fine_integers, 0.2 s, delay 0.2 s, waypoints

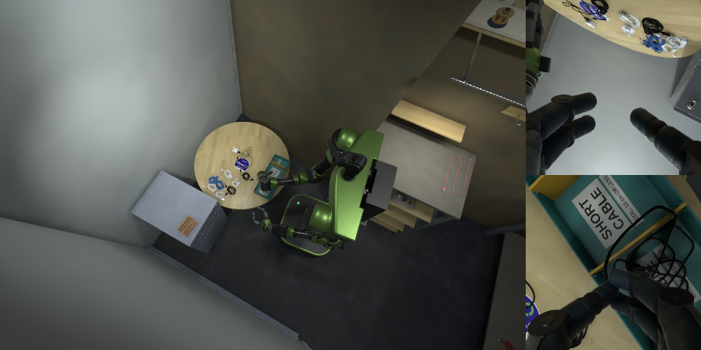R 477 -110 112, -3 -31 -95, -79 59 -17, 0, tips 0 -4 145, 12 5 148, -12 3 146. L 422 174 198, 81 -55 -18, 48 81 -34, 30, tips 0 24 146, 12 -23 146, -12 -23 147. Base. Camera 245 548 1984, 13 -34 -93, -93 -38 1
47729,-11031,11158,12856,-26515,4039,0,0,-382,14547,1151,456,14768,-1152,292,14589,42155,17379,19833,2201,17852,-6896,3022,0,2402,14565,1152,-2330,14636,-1152,-2330,14668,0,0,0

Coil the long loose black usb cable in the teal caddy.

47602,-10934,13611,13369,-27252,3133,0,0,812,13947,1151,-732,14220,-1152,-463,14231,42163,17421,19806,2206,17855,-6889,3016,0,2419,14569,1152,-2385,14645,-1151,-2328,14674,41,-81,-10
